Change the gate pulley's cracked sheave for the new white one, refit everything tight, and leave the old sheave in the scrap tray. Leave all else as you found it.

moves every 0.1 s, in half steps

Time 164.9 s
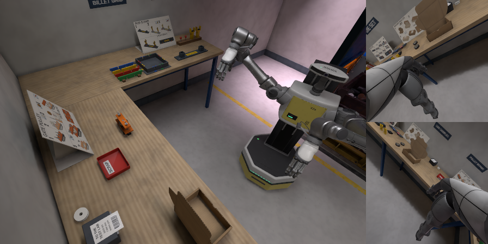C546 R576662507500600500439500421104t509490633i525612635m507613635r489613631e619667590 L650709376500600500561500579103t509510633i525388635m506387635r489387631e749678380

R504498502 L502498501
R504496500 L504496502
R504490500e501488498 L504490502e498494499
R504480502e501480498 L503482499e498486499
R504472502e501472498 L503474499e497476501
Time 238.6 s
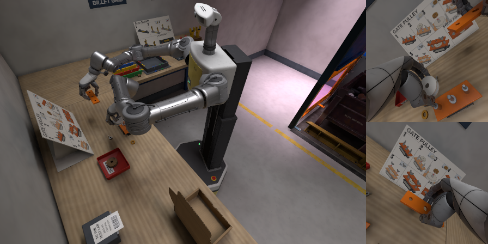C546 R370692477500600500420500440032t514524634i526572635m507573635r488546560e429665569 L415708447500600500581500558051t513484634i526417635m507417635r489454561e463639382

Rt493533489 L514516565502510501500t500486498
Rt493533489 L507528526t500486498
Rt493533489 L504520504t500486498
Rt493532489 Lt500486498
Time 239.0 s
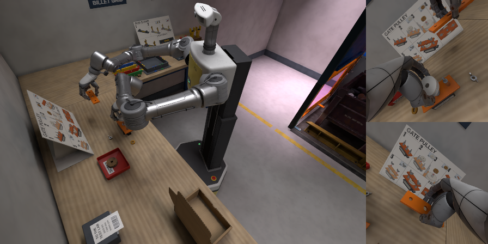C546 R370692477500600500420500440032t514524634i526572635m507573635r488546560e429665569 L416713456500600500584500555051t513484634i526417635m507417635r489454561e460642388

Rt493532489 Lt500486498
Rt493532489 Lt500486498
Rt493533489 L503498499t500486498
Rt493533489 Lt500486498
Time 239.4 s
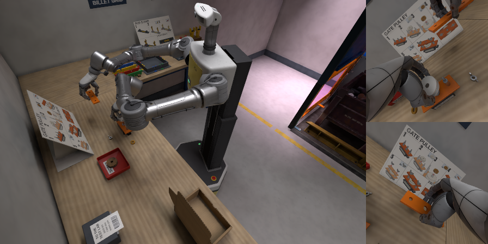C546 R371692477500600499420500440032t514524634i525572635m507573635r488546560e429665569 L416713456500600500584500555051t513484634i526417635m507417635r489454561e460642388

Rt493533489 L502498496t499486498
Rt493533489 L503500495t499486498i500507499
Rt493532489 Lt499486498
Rt493532489 L504498497t499486498
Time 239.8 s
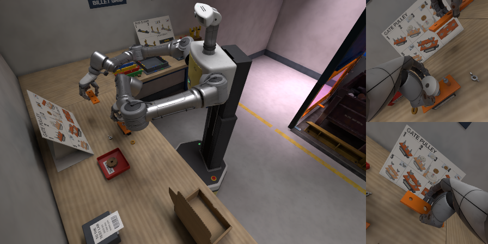C546 R370692477500600500420500440032t514524634i525572635m507573635r488546560e429665569 L416713455500600500584500555051t513484634i527417635m507417635r489454561e460642388

Rt493532489 Lt499486498
Rt493533489 Lt499486498
Rt493533489 L504502500t499486498
Rt493533489 L507512499t499486498
Rt493533489 L507520499t499486498
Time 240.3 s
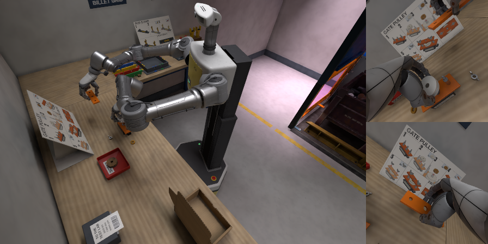C546 R370692477500600500420500440032t514524634i525572635m507573635r488546560e429665569 L417715455500600500584500555051t513484634i527417635m507417635r489454561e460643388

Rt493533489 L504520500t499486498
Rt493532489 L503520499t499486498
Rt493532489 L503524499t499486498
Rt493532489 L504528500t500486498
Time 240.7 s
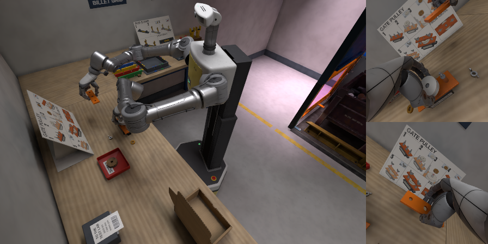C546 R370692477500600500420500440032t514524634i525572635m507573635r488546560e429665569 L417721456500600500584500555051t513484634i527417635m507417635r489454561e460646388

Rt493533489 L504528500t500486498
Rt493533489 L503522499t500486499m500507498
Rt493533489 Lt500487499
Rt493533489 Lt500486498
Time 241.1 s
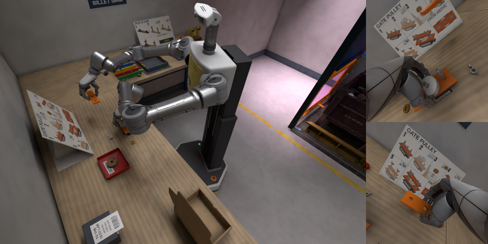C546 R370692477500600500420500440032t514524634i525572635m507573635r488546560e429665569 L417725456500600500584500555051t513484634i527417635m507417635r489454561e461649389

Rt493533489 Lt500486498
Rt493532489 Lt500486498
Rt492532489 Lt500486498
Rt492533489 Lt500489499i499506499m500505499
Rt493533489 Lt500496500i500502500m500502500
Rt492533489 L503496499t500501500i500499500m500499500
Rt492533489
Rt492533489 L504492500i500499500m500499500
Rt492532489 L504482500t500501500i500499500m500499500
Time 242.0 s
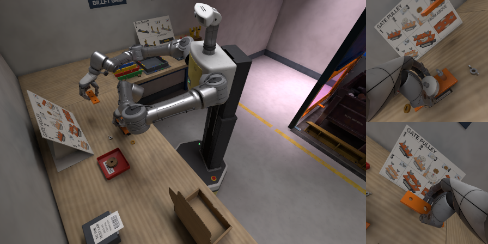C546 R370692477500600500420500440032t514524634i525572635m507573635r488546560e429665569 L417724456500600500584500555055t513486634i527415635m507414636r489454561e461649389

Rt492532489 L503468499t500502500i500497500m500498500
Rt492533489 L503450499t499505500i500494500m500495500r500501503
Rt492533489 L503440499t500503500i499495500r500501506
Rt492533489 L503448499r500501506
